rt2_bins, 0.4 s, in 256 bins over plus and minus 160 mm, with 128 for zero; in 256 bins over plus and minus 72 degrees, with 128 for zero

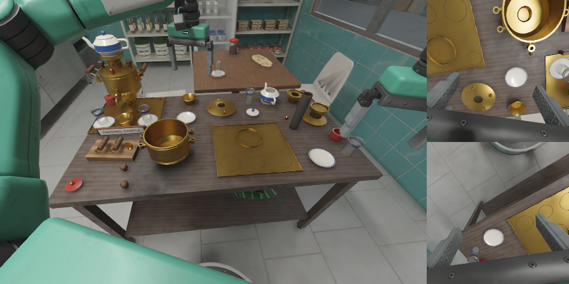R 443 -225 1046, 0 0 -100, 0 100 0, 110. L 653 240 1041, 0 0 -100, 0 100 0, 110. Base. Head 15 46. Camera 128 24 1274, 67 18 -72, 26 -96 0

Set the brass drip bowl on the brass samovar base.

0 130 127 127 128 128 128 0 130 127 127 128 128 128 0 182 88 131 128 128
